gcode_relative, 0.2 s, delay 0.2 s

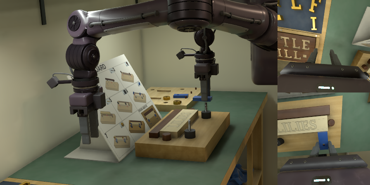R 304 -98 126, 0 0 -100, -7 -100 0, 29. L 516 420 145, 0 0 -100, 0 -100 0, 42. Base. Camera 31 1461 514, 31 -92 -22, -95 -30 -6

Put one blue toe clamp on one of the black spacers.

T1 G91 G1 X-0.6 Y-0.3 Z-6.0 A0.0 B0.0 C0.0 S0.0
